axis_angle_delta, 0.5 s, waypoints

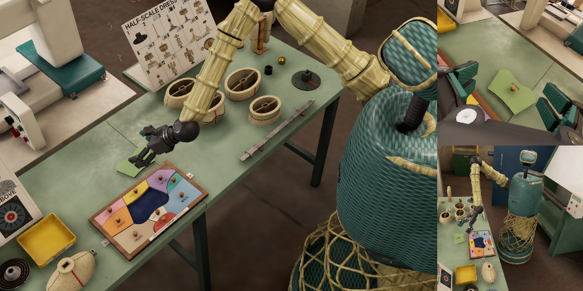R 872 -62 870, 78 -3 -63, -4 -100 0, 112. Camera 384 977 2176, 13 -64 -76, -99 -17 -2

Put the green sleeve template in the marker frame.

position: 2.0 -1.6 -2.4; rotation: -0.03 0.01 -1.00 39.0
